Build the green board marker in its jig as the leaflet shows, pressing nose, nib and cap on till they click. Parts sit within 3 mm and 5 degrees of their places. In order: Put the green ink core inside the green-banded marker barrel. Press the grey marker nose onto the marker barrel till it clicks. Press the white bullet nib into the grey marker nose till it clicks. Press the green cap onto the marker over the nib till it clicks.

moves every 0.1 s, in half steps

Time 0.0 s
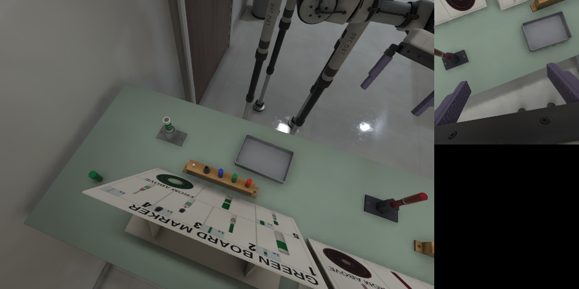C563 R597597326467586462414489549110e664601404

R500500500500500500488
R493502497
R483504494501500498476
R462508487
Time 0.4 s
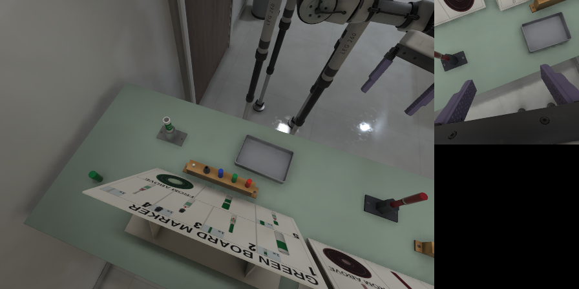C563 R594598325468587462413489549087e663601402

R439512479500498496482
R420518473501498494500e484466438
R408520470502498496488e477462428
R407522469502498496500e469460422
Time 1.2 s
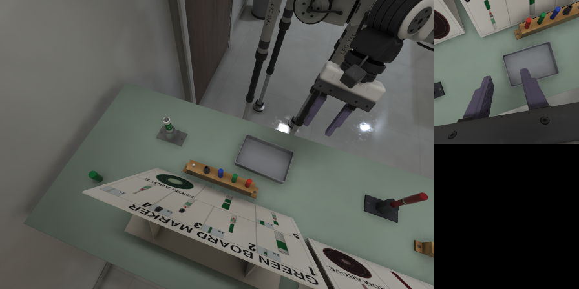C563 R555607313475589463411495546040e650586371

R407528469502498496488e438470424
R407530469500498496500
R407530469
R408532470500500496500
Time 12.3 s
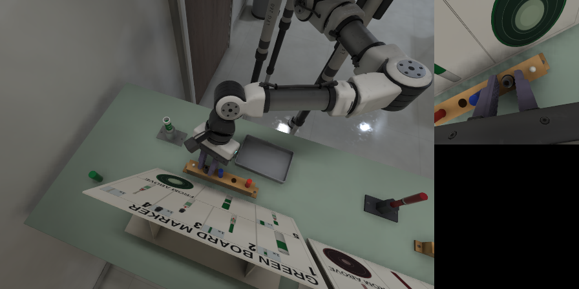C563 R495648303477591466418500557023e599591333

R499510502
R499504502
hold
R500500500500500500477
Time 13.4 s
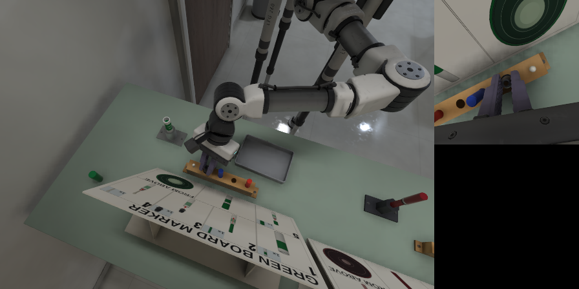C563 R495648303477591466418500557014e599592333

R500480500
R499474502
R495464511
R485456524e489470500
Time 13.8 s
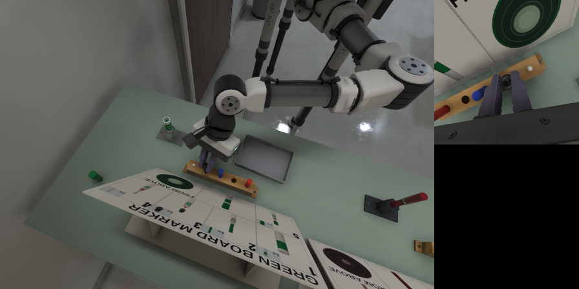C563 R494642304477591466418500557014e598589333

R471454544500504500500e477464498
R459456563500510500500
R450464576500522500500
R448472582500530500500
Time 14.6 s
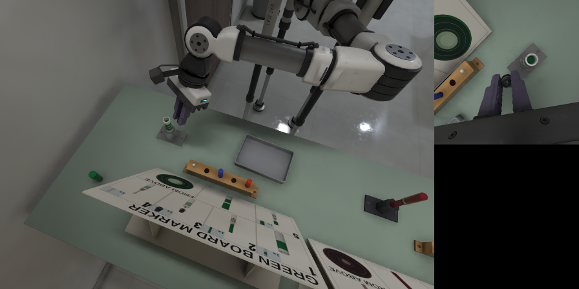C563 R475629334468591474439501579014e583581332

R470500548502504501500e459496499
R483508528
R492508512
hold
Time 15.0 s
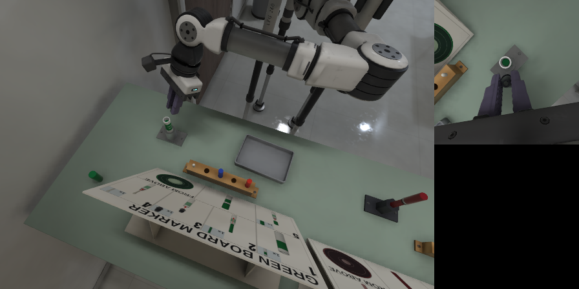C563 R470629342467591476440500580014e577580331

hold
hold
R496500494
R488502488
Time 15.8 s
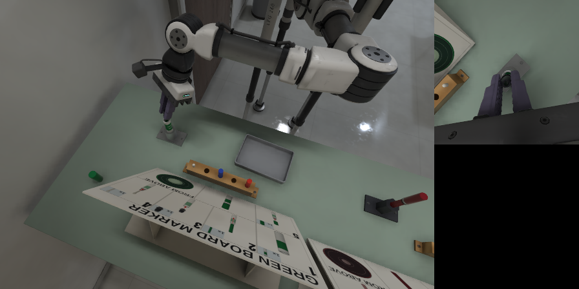C563 R465630338467591476440500580014e574582331

R492512494
R497514497
R500512500
R500508500
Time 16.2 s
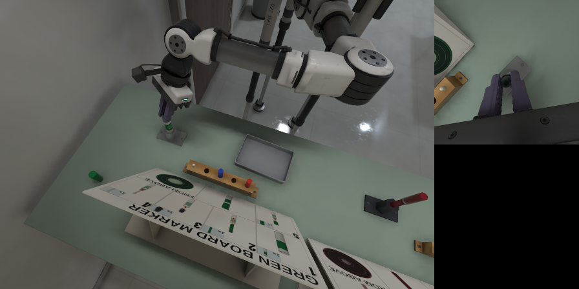C563 R465633337467591476440500580014e573583331

R500514500
R498522499501500498500
R500528500502500496500
R500540500e494510499
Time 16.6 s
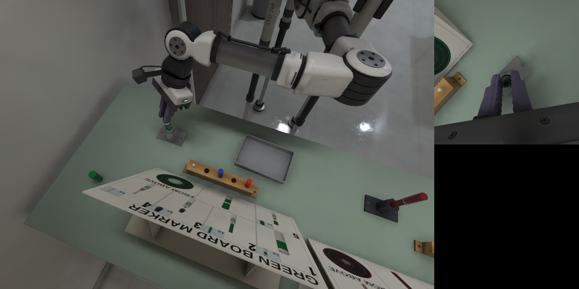C563 R465634337467591475440500580014e572584331

R499544497504500495500
R499548497
hold
hold
R501542498
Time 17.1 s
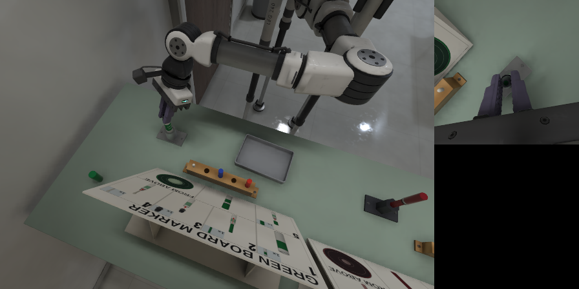C563 R464634337466591475440500580014e572584331

R501534498
R500518500502498495500
R502504501502498496500
R502496501501500498500
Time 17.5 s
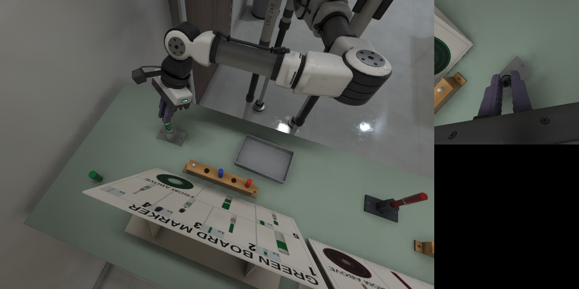C563 R464634337467591475440500580014e572584331

R502490501
R502490501500500500500
R502494501
hold
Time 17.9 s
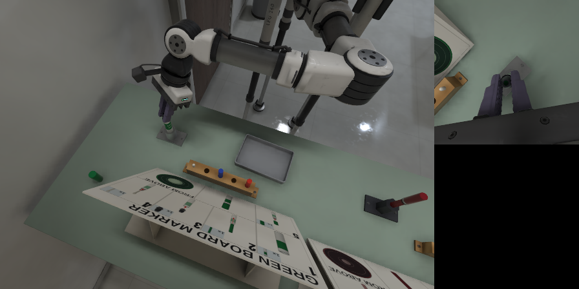C563 R465633337466591475440500580014e573583331

hold
R502506501
R502512501501500498515
R502512501
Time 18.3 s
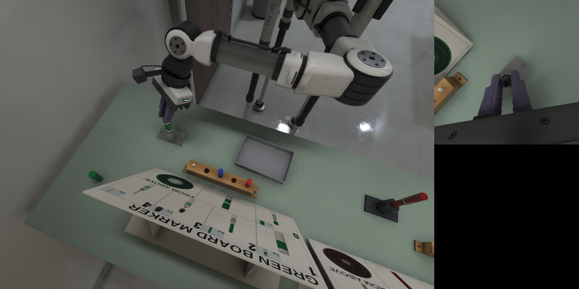C563 R465634337466591475440500580014e573584331

hold
hold
hold
R498502499500500500500
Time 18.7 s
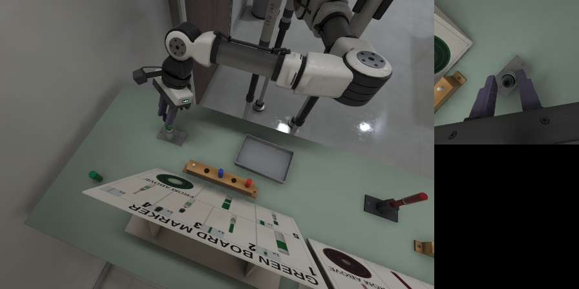C563 R465635337467591475440500580029e573584331

hold
hold
R500492500
R500482500
R500472500e501480503
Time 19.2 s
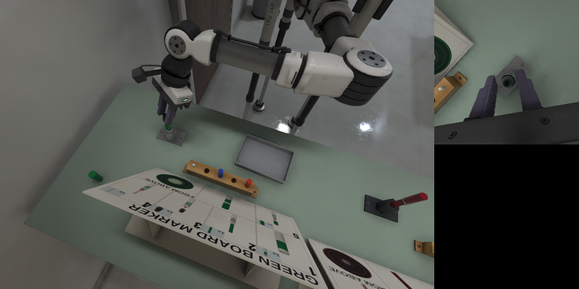C563 R465633337467591475440500580029e573583331

R501466498e503476503
R506456492
R514454482
R527470464500496500500
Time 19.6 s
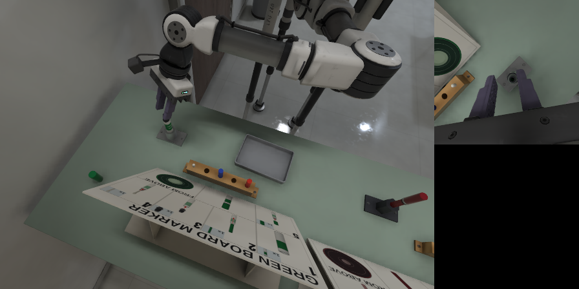C563 R466624335467591475440500580029e574579332

R537494447500490500495
R547518434500480500500e546506501
R553536427500472500491e548510502
R553548427500472500500e541518501
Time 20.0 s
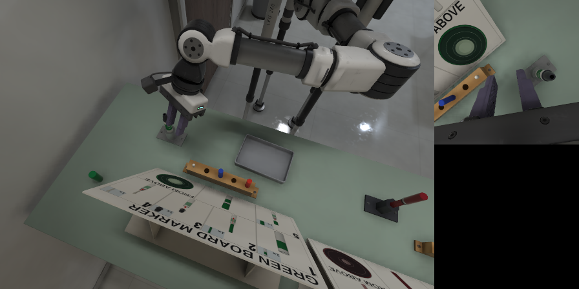C563 R476626322470591471430500571029e584580332

R550554433500474500500
R543558443500484500500
R533560456
R519548473
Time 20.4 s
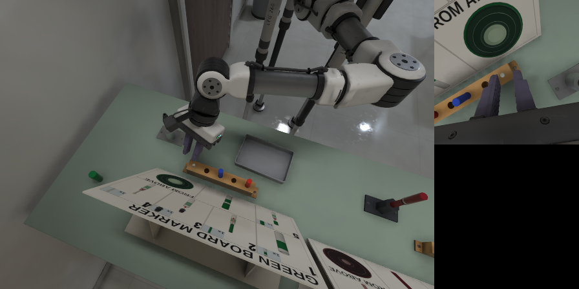C563 R485639309474591468422499562020e591587332

R508532488
R501516498
hold
hold
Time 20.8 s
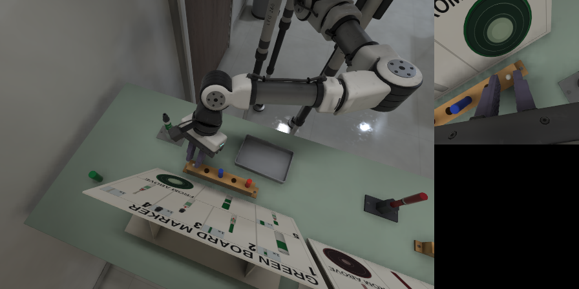C563 R486643307474591468422500562020e592590332

hold
R496504498
R495512496
R495520496e492504499
R495524496500500500495
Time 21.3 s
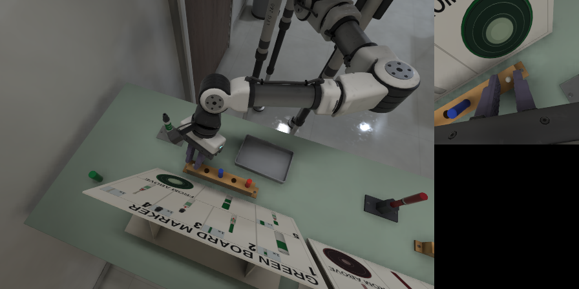C563 R486646307474591468422500562020e591590331

R496520498
R500514500
R500506500
R500502500
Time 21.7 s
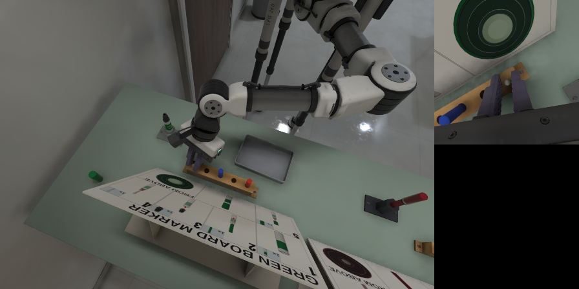C563 R485649306474591468422500562015e591592331

hold
R500500500500500500485
hold
hold
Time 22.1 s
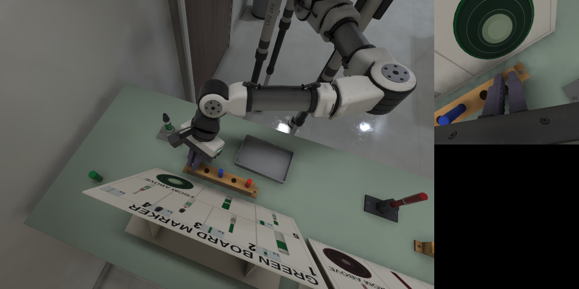C563 R485649306474591468422500562007e591592331

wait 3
R500492500
R500484500
R500474500
R500466500
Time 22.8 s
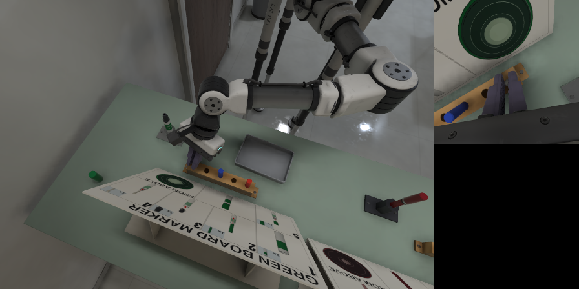C563 R485646306474591468422500562007e591591331

R500458500
R501450503
R495438515e494460504
R486430531
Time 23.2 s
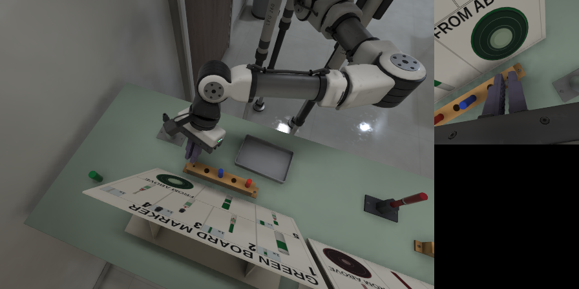C563 R485635308474591468422500562007e591585332

R475432557500508500500
R467442577500518500500
R462452588500526500500
R462458590501530498500e466472502
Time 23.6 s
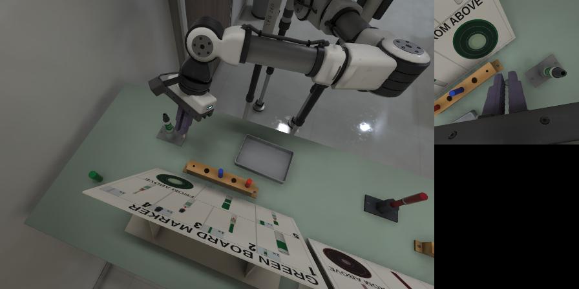C563 R478621323470591471429500571007e586578332

R461468588500526500500
R466476577500518500500
R475492555
R487504534
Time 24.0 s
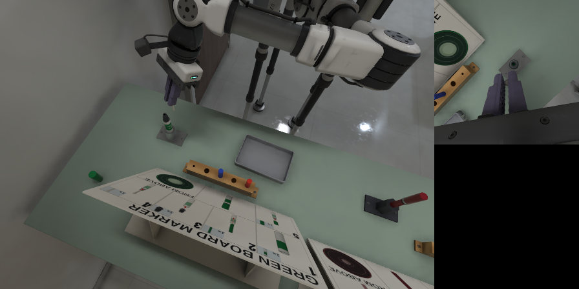C563 R471616340467591475440500580007e578574333

R496506514
hold
hold
R494502495
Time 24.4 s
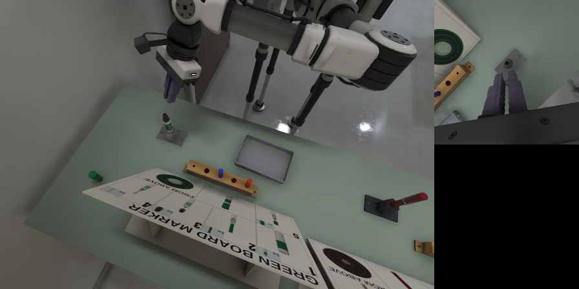C563 R470617341467591475440500580007e577574333

R486502492
R480504487
R477504483
R479504484
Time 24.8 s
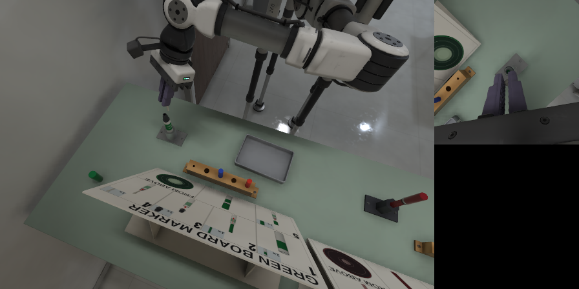C563 R466618339467591475440500580007e574575332

R483506488e491498500
R492512494
R498514499
R499512502
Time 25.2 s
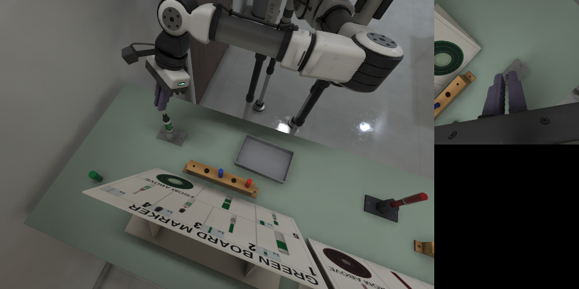C563 R464620337467591475440500580007e572576332

R500510500
hold
hold
hold
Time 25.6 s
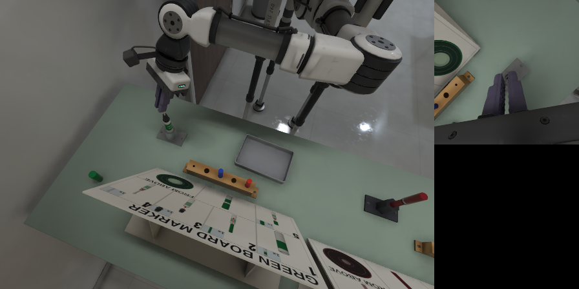C563 R464621337467591475440500580007e572577332

R500506500
R500516500
R500528500
R500532500
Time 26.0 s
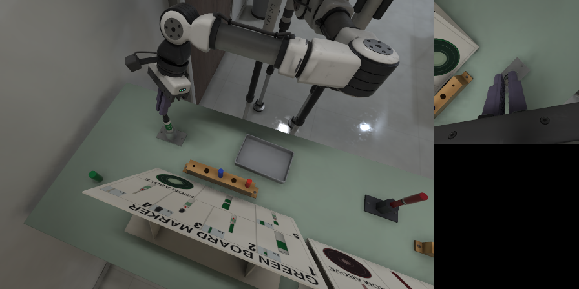C563 R464626337467591475440500580007e572578332

R499530502
R497526501
R500522500501502498500
R501526498
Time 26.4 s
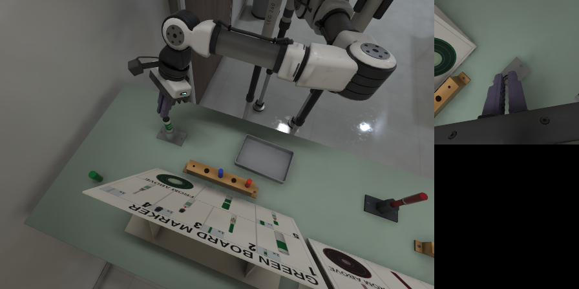C563 R464628337467591475440500580007e572581331

R499526497503500497500
hold
R501518498
R501508498501500498500e499494502
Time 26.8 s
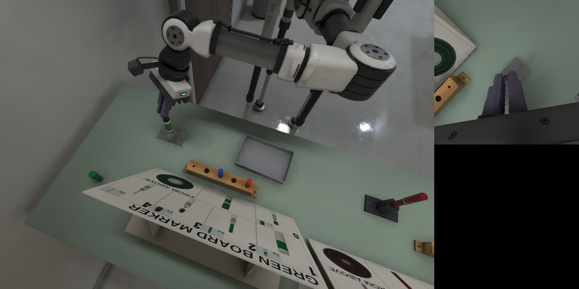C563 R464628337467591475440500580007e572581331

R501500498
R500492500
R500490500500500500500
hold
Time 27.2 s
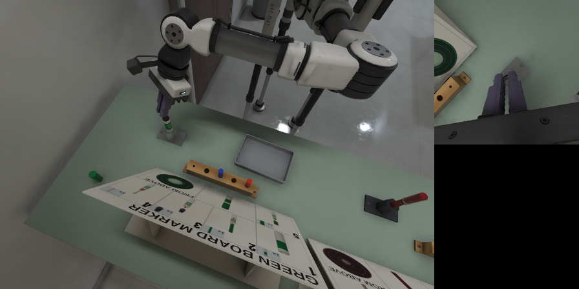C563 R464627337467591476440500580007e572579331

hold
hold
R500506500
R500508500500500500514
R500506500
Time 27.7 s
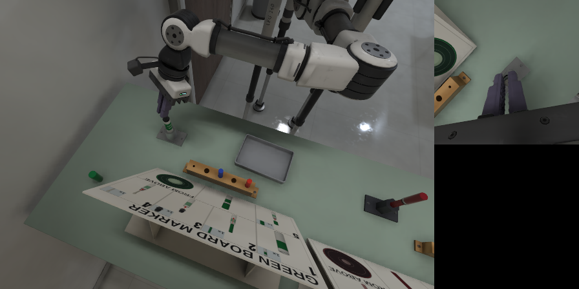C563 R464628337467591476440500580007e572580331

hold
hold
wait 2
R500496500
R500490500
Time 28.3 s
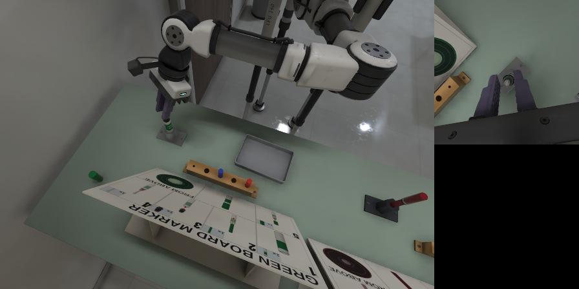C563 R464628337467591476440500580021e572580331

R500484500
R498480499
R487476490
R472476479500500500503
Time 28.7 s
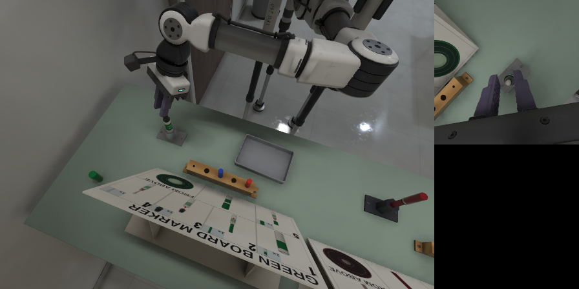C563 R463623336467591475440500580021e571578332

R449490462e456494504
R429504448499500502510e438504505
R418516439e431516506
R417524436497500503508e428522509
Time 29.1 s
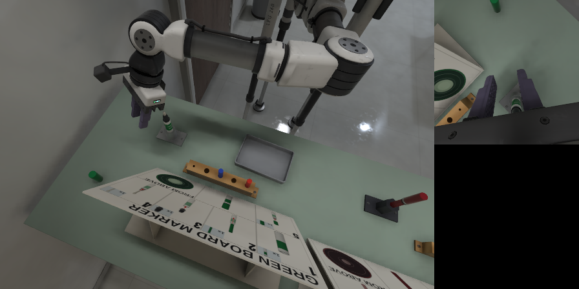C563 R449623326466591475440500580031e559579333

R416530438496500505500e424526512
R416532438496500505505e425528517
R418538439e424530523
R421544441498500504500e420532527
